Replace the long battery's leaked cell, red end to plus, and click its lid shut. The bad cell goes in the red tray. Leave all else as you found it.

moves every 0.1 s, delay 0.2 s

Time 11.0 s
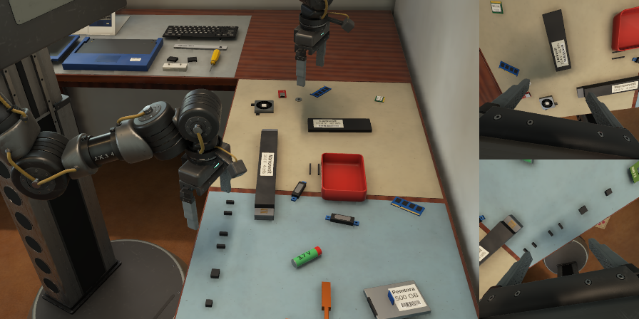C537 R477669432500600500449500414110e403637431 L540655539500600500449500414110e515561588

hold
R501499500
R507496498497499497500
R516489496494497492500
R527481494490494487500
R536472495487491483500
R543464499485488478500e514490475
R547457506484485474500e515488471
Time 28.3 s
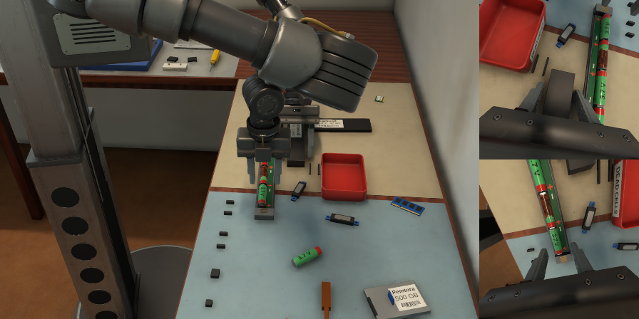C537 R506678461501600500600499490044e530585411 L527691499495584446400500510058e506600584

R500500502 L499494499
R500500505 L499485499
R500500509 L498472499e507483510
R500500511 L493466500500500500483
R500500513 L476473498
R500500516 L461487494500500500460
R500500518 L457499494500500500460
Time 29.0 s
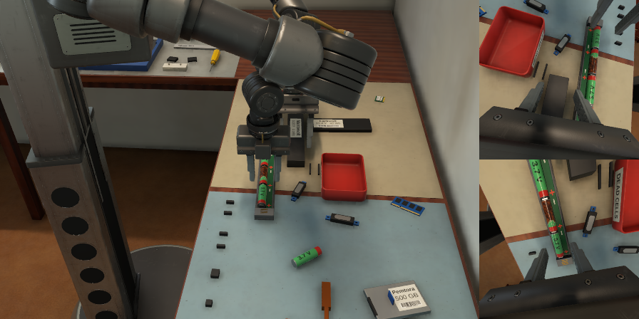C537 R506678464501600500600499490044e530585414 L526681499495584446400500509054e508595588

R500499519500499500500 L464506495
R501500518 L478514497
R501500516 L491520499
R500501513 L498518500
R500500510e501498511 L500512500e499504497
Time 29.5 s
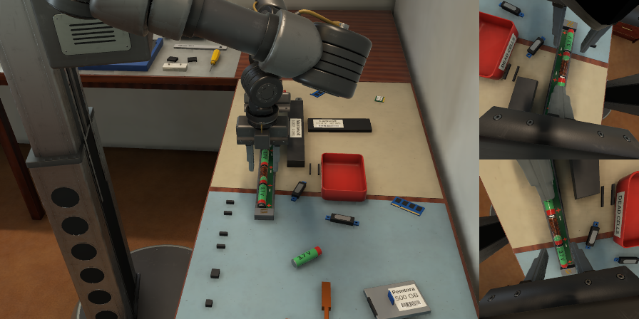C537 R506678473500600500600500491044e531586423 L508680496495584446400500509000e504600591

R500500508 L499508499
R500500505 L500507500
R500500502 L500508500
hold
hold
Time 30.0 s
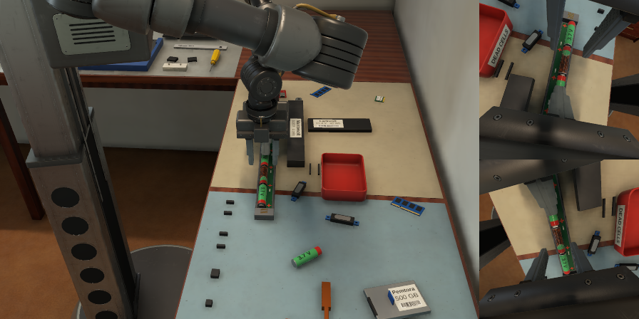C537 R506678479501600500600499491044e531586429 L508686496495584445400501510000e503602590

hold
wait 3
R502501500
hold
R501500499
hold
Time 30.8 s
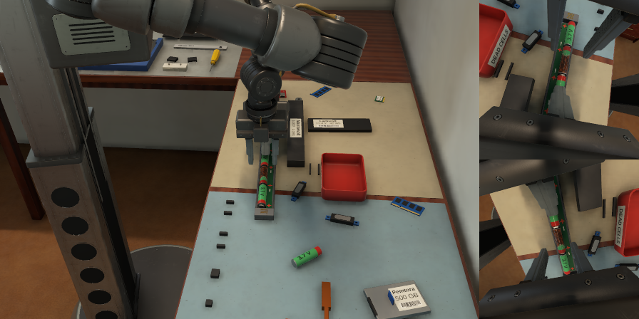C537 R506678479501600500600499491044e531586429 L508686496495583445400500510000e503602590

hold
R501509500500500501500
R501517500500500501493
R500521499
R500519499501500500485
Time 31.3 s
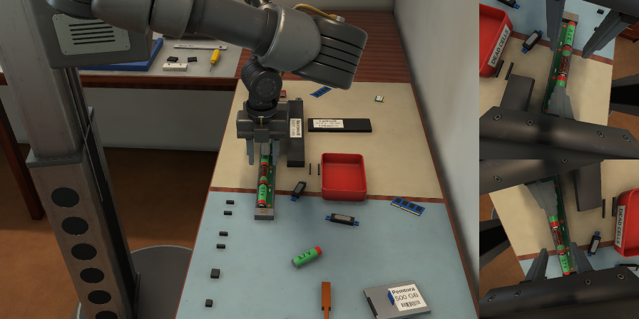C537 R506679479500600500600500491044e531587428 L508686496495583445400500510000e503602590

R501518499
R501515499
R501509500
hold
hold
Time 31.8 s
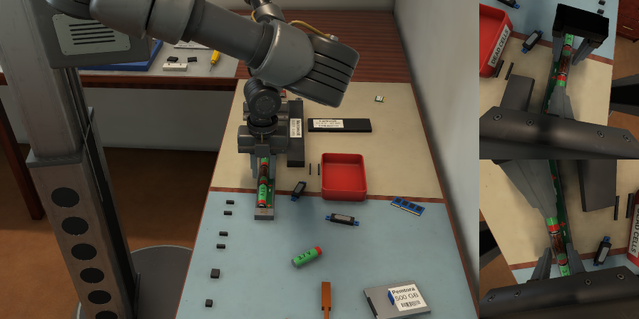C537 R506689478500600500600500491029e528593427 L508686496495583445400500510000e503602590

R501500499500500500471
hold
hold
hold
hold
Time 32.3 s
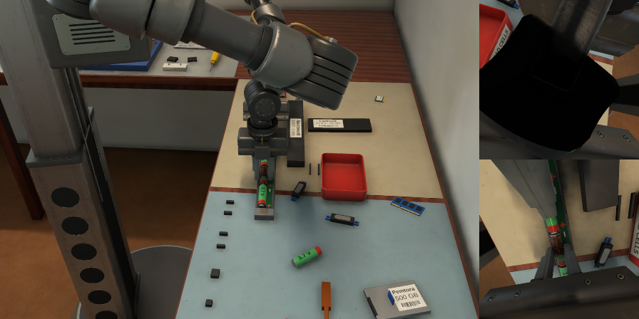C537 R506690478500600500600500491018e527594427 L508686496495583445400500510000e503602590

hold
R500496500
R500491500
R500484501
R501478501
R507471500500496500500e511476501
R516470497499490500500 L499507500
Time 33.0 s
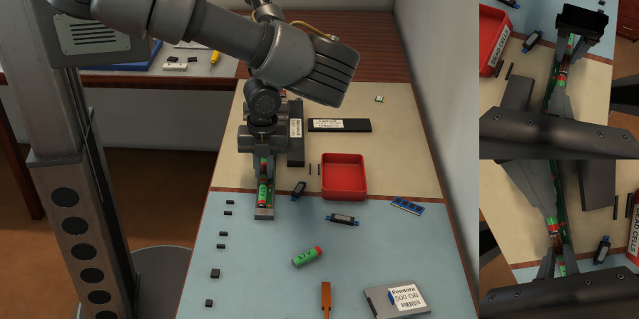C537 R506687478500600500600500491017e528592427 L508686496495583445400500510000e503602590

R531479496499480500500 L499502500
R543491494500472501500 L499496500
R549498494500467501500 L500487501
R550498494500466500500e505481496 L503478503501500500515
R549499494500466499500e505480500 L511481513504500500500
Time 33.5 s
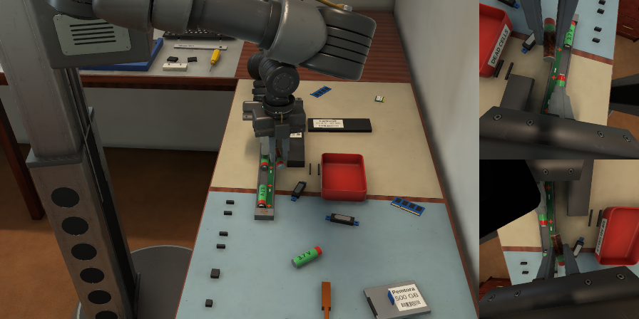C537 R517675477499600500598501517017e533580425 L508685496495584446400500510000e503602590

R549499494501465499500e505481503 L520489522507500499530
R547501494500466499500 L526498529509500499500
R543504494500468499500 L528502531509500499530
R529516496500479500500 L528504530509500499500
R516525498500489500500 L526504529509500499511
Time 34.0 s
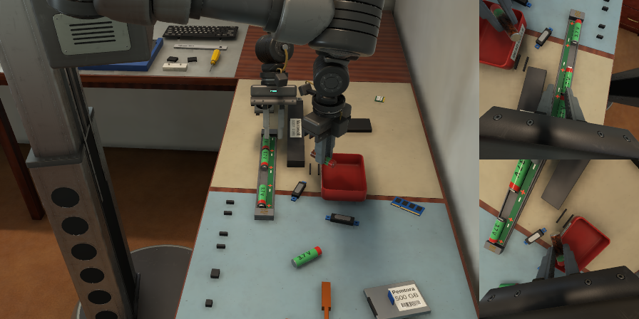C537 R543675475499600500570501571017e536570426 L515678504496588453400500509029e507593593

R505528499 L522504525508500499500
R501524500 L517503520507500499503
R499519500 L513502514505500499500e506491496
R500513500 L508501509503500500500
L504501505502500500500
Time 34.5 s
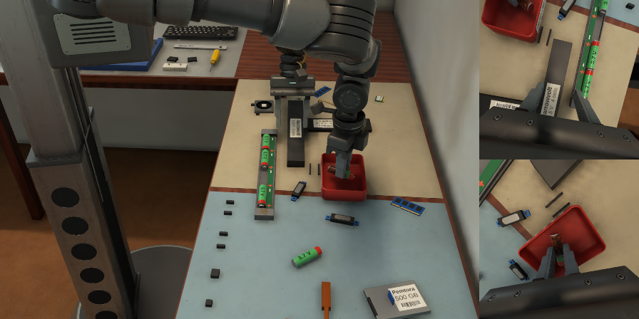C537 R552686474499600500554501584017e534577431 L527680518497594466400500509058e510587594

R500502500500500500511
L500500500
hold
hold
hold
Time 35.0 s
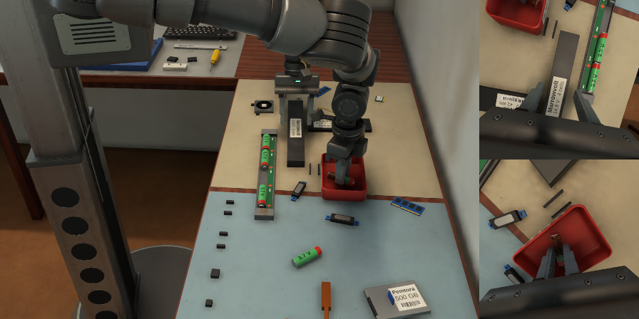C537 R552690474499600500554501584022e533579432 L529680521497595469400500509058e511585593

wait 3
R499500500 L499500500
hold
R499500500 L499499500
hold
hold
R500491500
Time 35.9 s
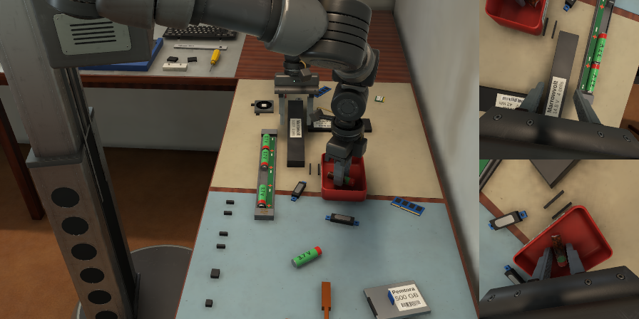C537 R551690474499600500554501584028e533580432 L529680521497595469400500509058e511585593

R499481499
R498469495500498499500
R493465487500494500500e507469477
R486475472500485500500e505473468
R478491457500476500503
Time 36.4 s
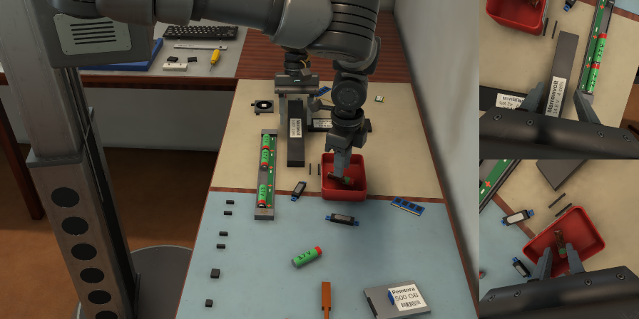C537 R551680473500600500552500585028e535574429 L529680521497595469400500509058e511585593

R474501448500472501500e494496449
R474502448500472501507e490499448 L500500499
R474503449500472500500e486503448
R474503449500472500504e482504446
R474502449500472500500e476508444
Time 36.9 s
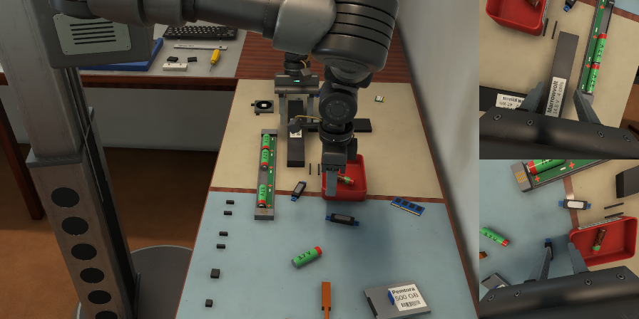C537 R540677450500600500511500599035e535567406 L529680521497595469400500509058e511585593

R474502450500472500504
R475503453500474500500e473503453
R479502459500477501500e473502458
R484501469500483501500e478501469
R490501480500489500500
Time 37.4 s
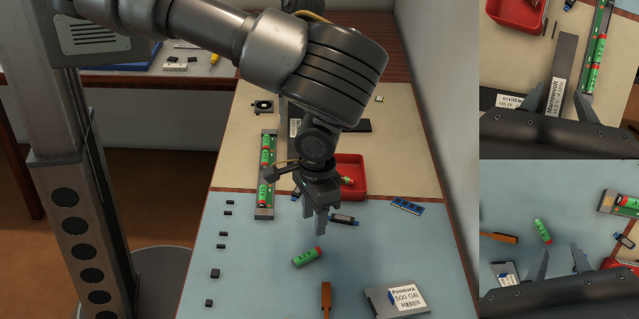C537 R527678424501600500463500593043e524568379 L529680521497595469400500509058e511585593

R495501490
hold
hold
hold
hold
R500508500500499500500 L501506500
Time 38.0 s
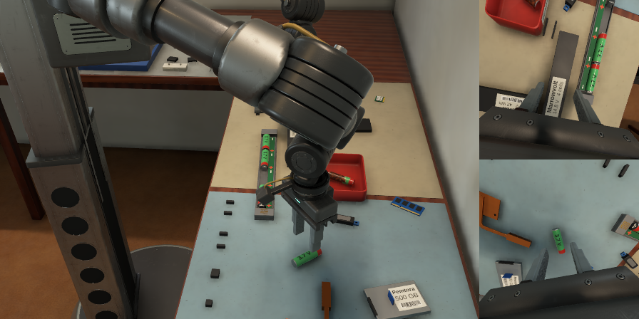C537 R524678416500600500451500587043e517569369 L529680521497595469400500509058e511585593

R501517500500498500496 L501513501
R501522501500498500500 L501518501
R502521501500499500491 L501518500
R501519500 L500517500
R500515500 L500514500
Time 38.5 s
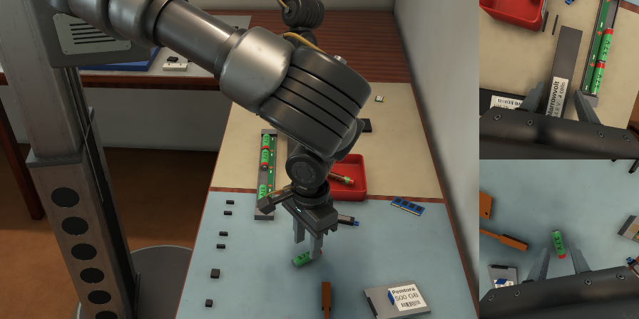C537 R524685416500600500449500586034e517572371 L529686521497595469400500509058e511588592

R499508500 L499508500
R499503500
hold
hold
R500500500500500500466 L500500500500500500481
hold
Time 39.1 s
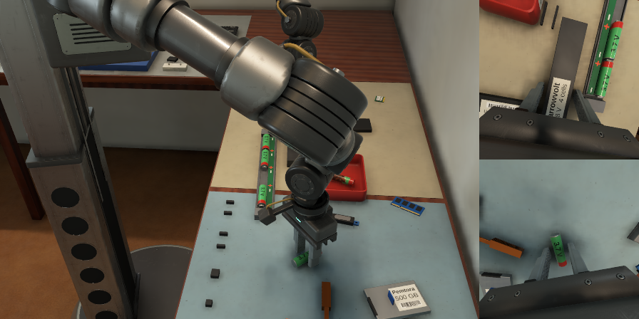C537 R524690416500600500449500586034e517577372 L529691521497595469400500509058e509591590

hold
hold
hold
hold
L500500500500500500496
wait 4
R500491500
R500482501
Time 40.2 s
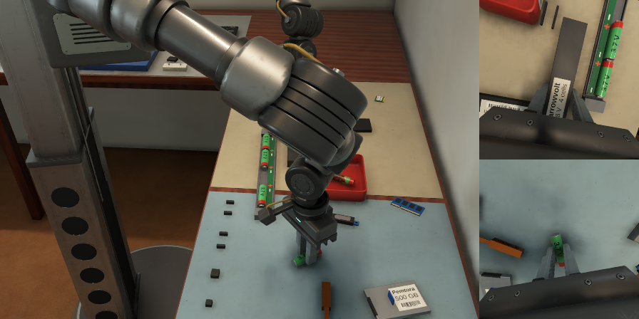C537 R524691416500600500449500586017e517577372 L529691521497595469400500509041e509591590

R499472505500502500500
R497467510500506500500
R495475518499517500500e510488508
R493487526499528500500e513500517
R492496531500533500500e514507523
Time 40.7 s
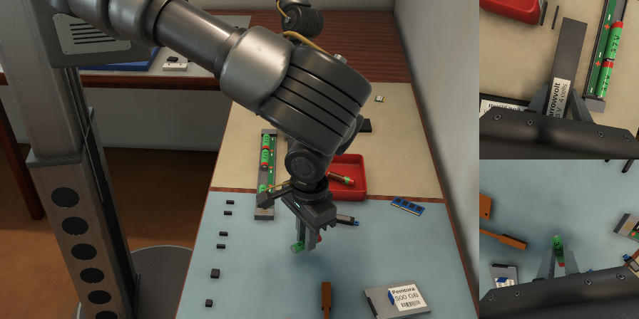C537 R524680418500600500452500588017e517571370 L529691521497595469400500509041e509591590

R491499534500535500500
R491500535500535500500
R490500535500535500500
R490500534500535500500
R491500534500535500500
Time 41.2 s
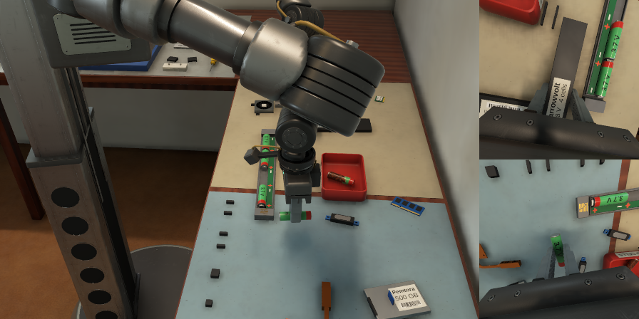C537 R519677434500600500507500600017e524574382 L529691521497595469400500509041e509591590

R490500534500535500500
R491499535500535500500e510510535
R490500535500535500500e509509535
R491500535500535500500e507510536
R491500534500535500500e505509536
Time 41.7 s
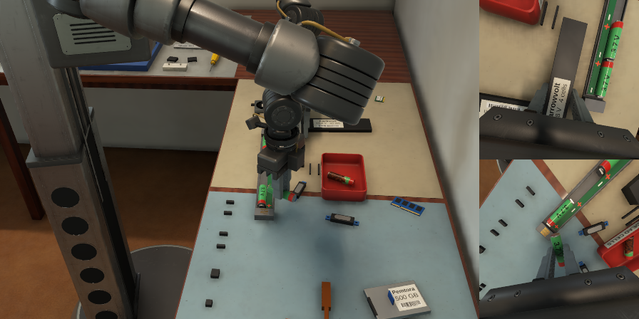C537 R514677451500600499564500577017e529581399 L529691521497595469400500509041e509591590

R490499534500535500500e507501539
R490499535500535500500e506500540
R491500532500533500500e503503536
R492502526500528500500e503499530
R495504517500521500500e502497523
